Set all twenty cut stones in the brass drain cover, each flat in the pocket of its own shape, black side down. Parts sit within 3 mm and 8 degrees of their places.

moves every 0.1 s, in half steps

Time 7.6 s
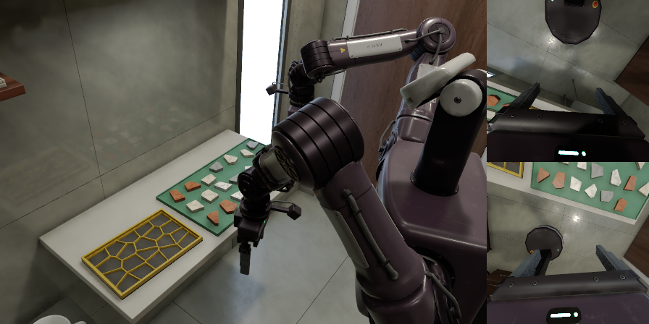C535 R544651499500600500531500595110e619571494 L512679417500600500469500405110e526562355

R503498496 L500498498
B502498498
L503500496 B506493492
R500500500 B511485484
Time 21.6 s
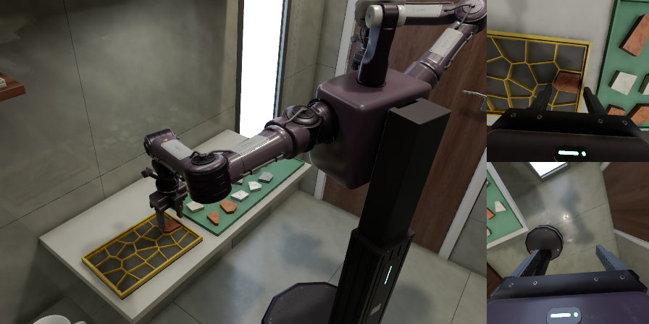C535 R622650615500600500583500556110e679571565 L451716483500600500565500576057e486627422

L536486527498498500500
L550490539498496500500
L566492550500494500500
L577494559500492500500
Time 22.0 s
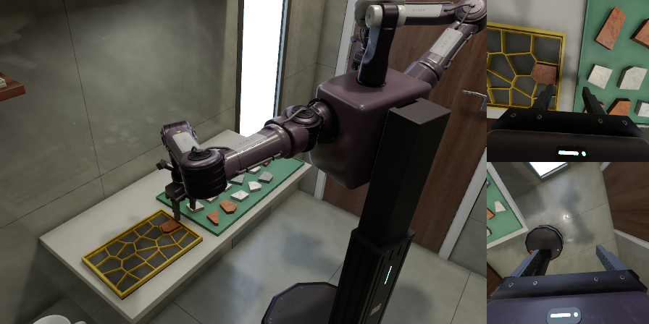C535 R622651615500600500583500556110e679571565 L463714493500600500562500579058e483626425

L584496564500492500500
L587498569500492500500
L587500569502492500500
L587502569502492498500
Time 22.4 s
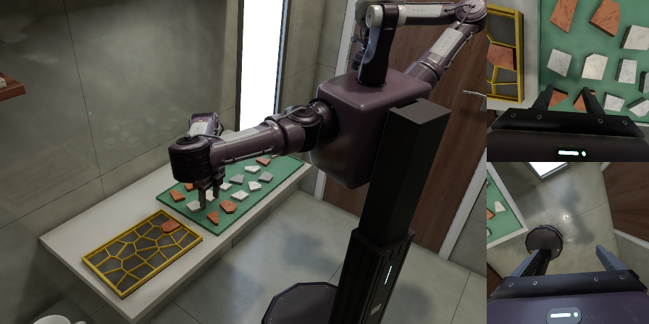C535 R622651615500600500583500556110e679571565 L482714508499600500557500582058e475625436

Re498498502 L586504566500492498500e457488594
L580504561500492500500e461486603
L568506553500492500500e470492596
L557508543500494498500e481498582
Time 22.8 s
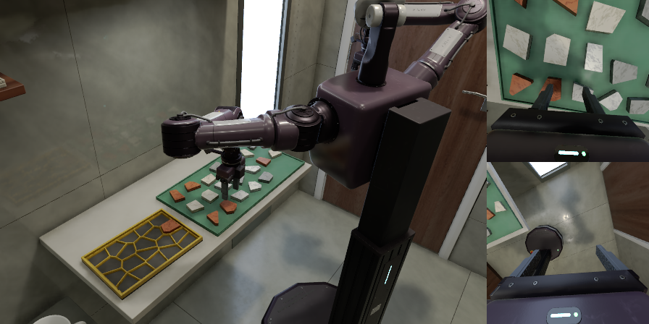C535 R622651616500600500583500556110e679570565 L498716521500600500552500585058e467623457

L543506532
L531504522502498500500
L518504511
L509502506500498500500
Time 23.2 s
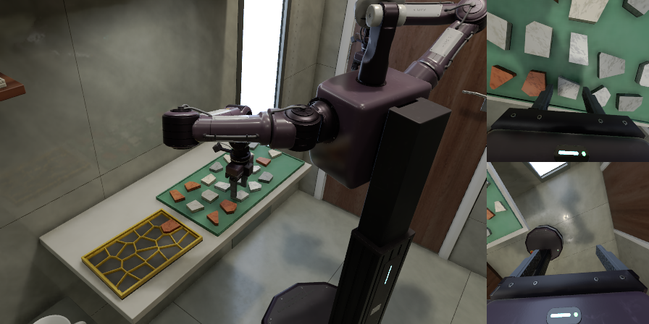C535 R623651615500600500583500556110e679570565 L504717525500600500551500586058e466623468

hold
hold
hold
hold
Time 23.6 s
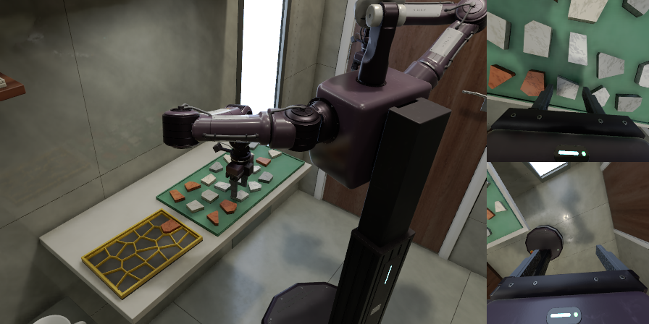C535 R622651615500600500583500556110e679570565 L504717526500600500550500586058e466623468

hold
L499498496
hold
L500500498
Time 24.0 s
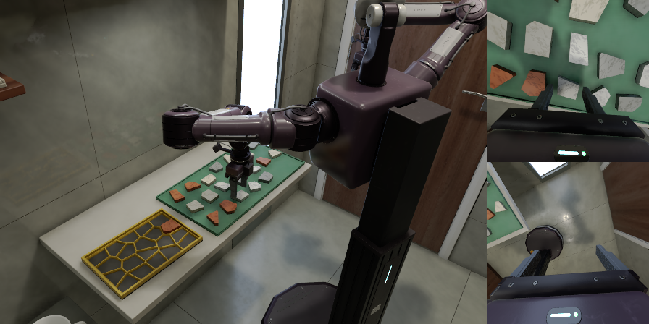C535 R623651615500600500583500556110e679570565 L504717525500600500550500586058e466623468

hold
hold
L500510498
L500520498
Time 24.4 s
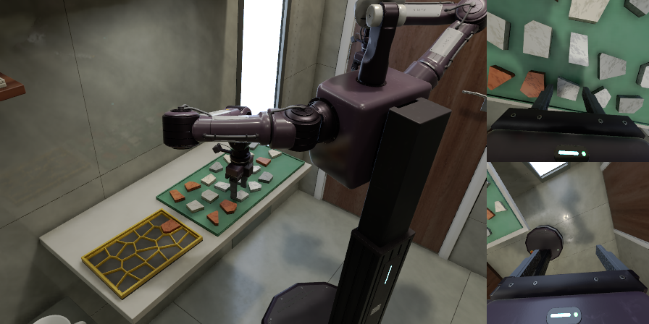C535 R623651615500600500583500556110e679570565 L504719525500600500550500586058e466623468

L500520498
L500514498
hold
hold
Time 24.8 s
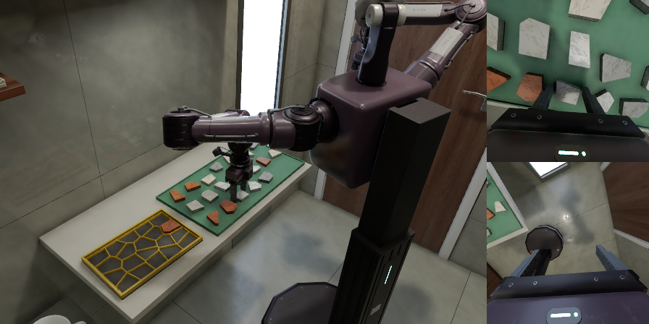C535 R622651615500600500583500556110e679570565 L503721525500600500550500586058e466625469

L502498498500500500481
hold
hold
L500500498
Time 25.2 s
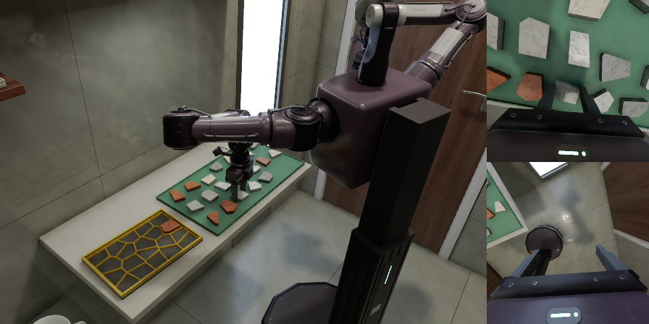C535 R623651615500600500583500556110e679570565 L504721526500600500550500586047e466625469

hold
hold
hold
hold
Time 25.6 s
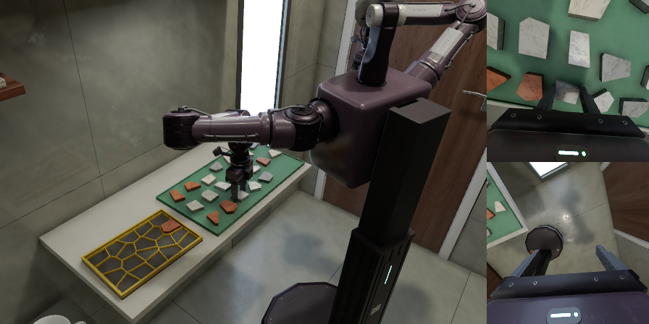C535 R623651615500600500583500556110e679570565 L504721525500600500550500586047e466625469

L500486498
L499474496
L492470488
L484470477
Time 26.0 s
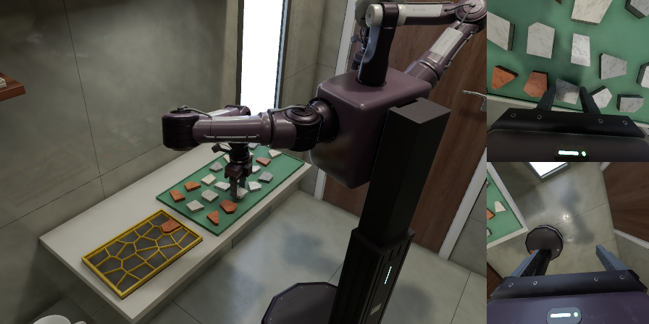C535 R622651615500600500583500556110e679570565 L503717525500600500550500586047e466623466

L469476458
L454482441
L440490424
L431494410
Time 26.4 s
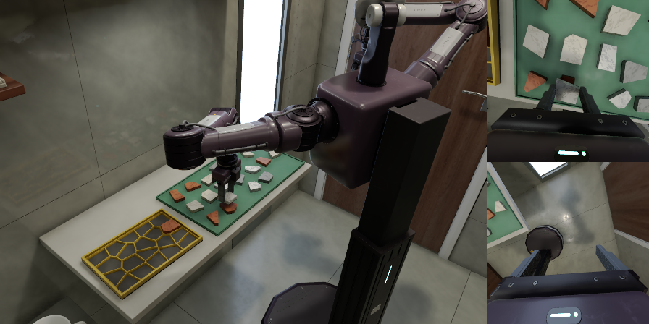C535 R622651615500600500583500556110e679570565 L491713510500600500550500586047e471623446

L426496403
L423498399500500500500e577518386
L421500396e576510406
Re497500504 L421500398500500500500e568484429
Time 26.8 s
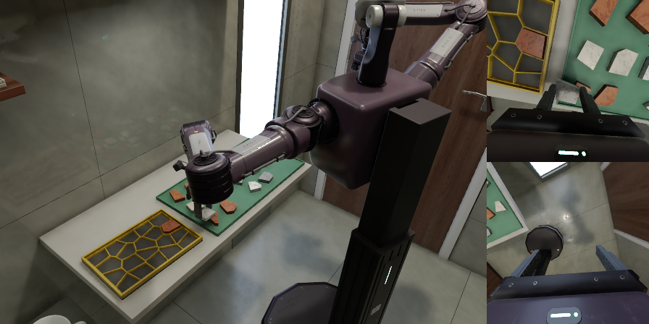C535 R622650615500600500583500556110e679571565 L473713488501600501550499586047e487626421

Re497500506 L421500396e554460451
L421500398e543450465
L419498398500498502500
L419500398
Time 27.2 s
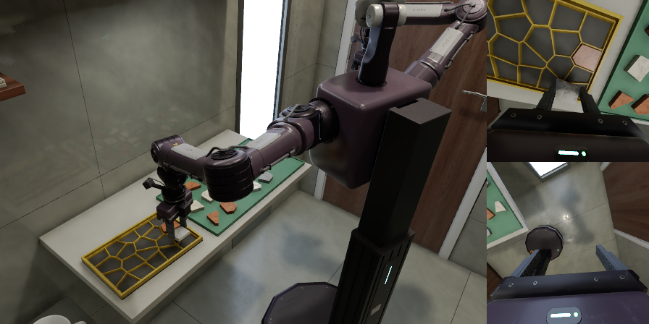C535 R622651615500600500583500556110e679570566 L455713466501600500550499587047e497618412

L424504401
L427506408
L439508422e495502503
L451508434e491506506
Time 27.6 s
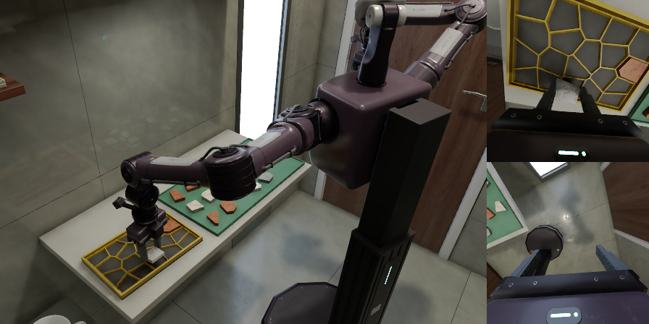C535 R622651615500600500583500556110e679571566 L441715448501600501550499587047e498616412

L464508451e488504508
L476506465e488504508
L485504479e493502505
L494500491
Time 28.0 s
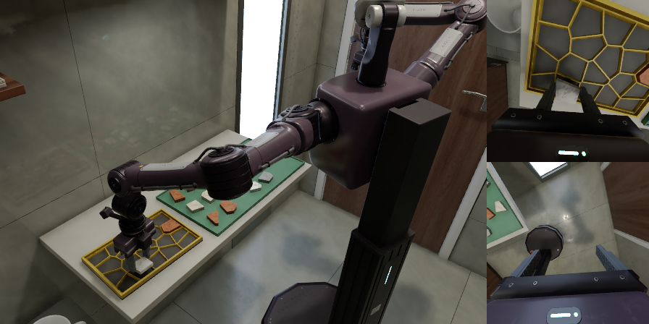C535 R622650615500600500583500556110e679571566 L435717440500600500550500587047e496617413

hold
hold
hold
hold
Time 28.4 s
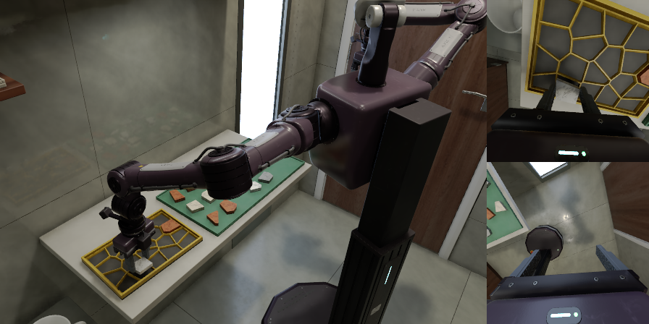C535 R622651615500600500583500556110e679571566 L434717440500600500550500587047e496617413

hold
L504498501
L506496501
hold
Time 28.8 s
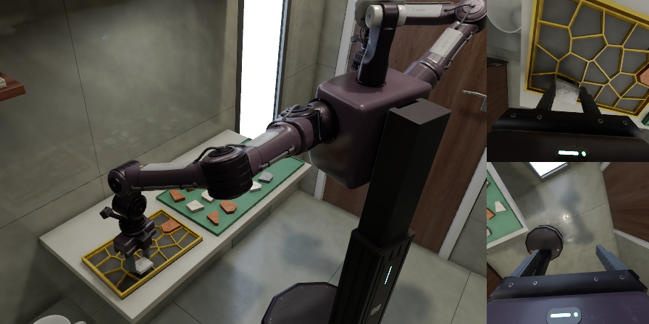C535 R622650615500600500583500556110e679571566 L435717440500600500550500587047e496616413

hold
hold
L502510500
L502520500
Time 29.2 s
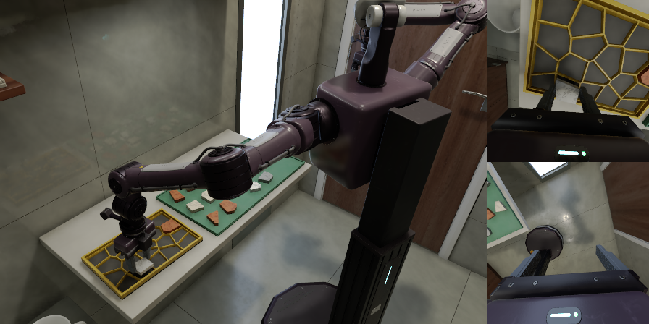C535 R622650615500600500583500556110e679571566 L435718440500600500550500587047e496617413

L502522498
L502516498
L504508499
L504502501500500500510
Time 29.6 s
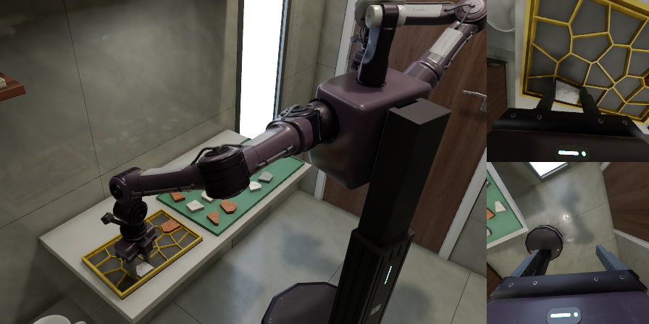C535 R622650615500600500583500556110e679571566 L435722440500600500550500587047e495617414

L502500500500500500509
L502500500
hold
hold
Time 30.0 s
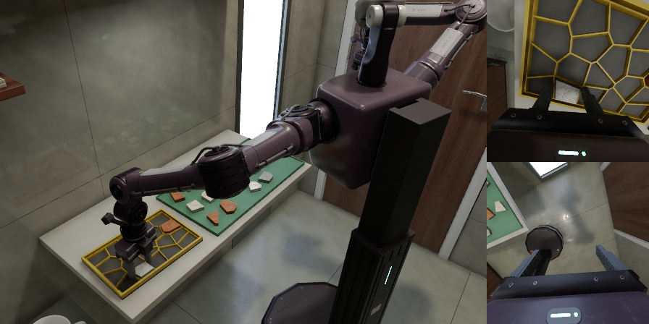C535 R622651615500600500583500556110e679571566 L435722440500600500549500587056e495617414

hold
hold
hold
L502484498
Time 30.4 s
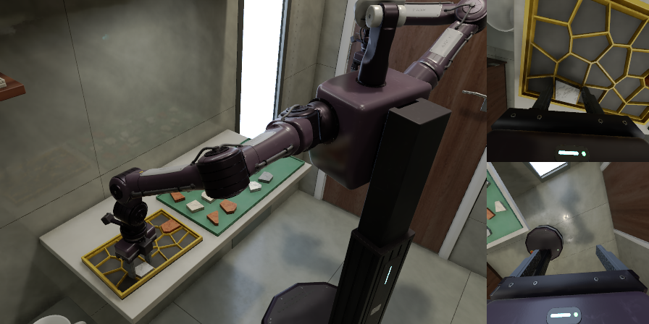C535 R622651615500600500583500556110e679571566 L435722440500600500550500587056e495617414

L504470501500498500508
L511470508500494500500
L521474518500488500500
L534480535500480500500
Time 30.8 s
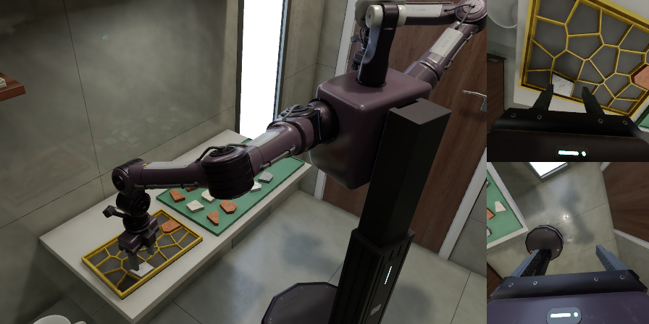C535 R622650615500600500583500556110e679571566 L438716443500600500543500590058e497616413

L546486547500470500500e514508490
L558490561500462500500e517512487
L568494571500454500500
L577496581500450500500
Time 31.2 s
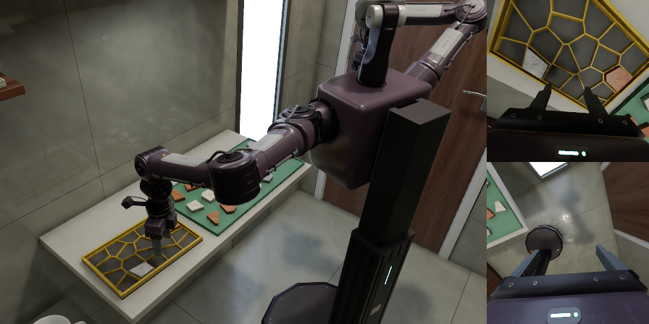C535 R622650615500600500583500556110e679571566 L451714457500600500514500599064e500618410

L580498586500448500500
L580500586500446500500
L580502584500446500500
L579504581500448500500
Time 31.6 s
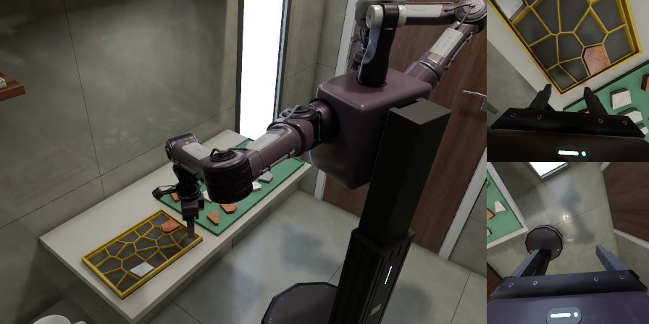C535 R622651615500600500583500556110e679571566 L468715476499600500474500597064e497619413

L574504576500450500500
L563506566500456498500
L553508554502464498500
L540508540502472500500
